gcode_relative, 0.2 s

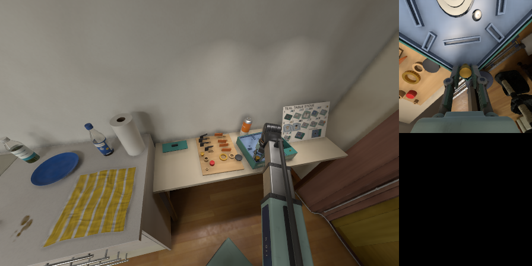R 614 347 97, 0 -1 -100, 23 -97 1, 25. Base. Camera 10 230 789, 48 53 -70, 74 -67 0

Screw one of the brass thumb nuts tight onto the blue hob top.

G91 G1 X0.4 Y0.1 Z0.5 A0.0 B0.0 C0.0 S0.0
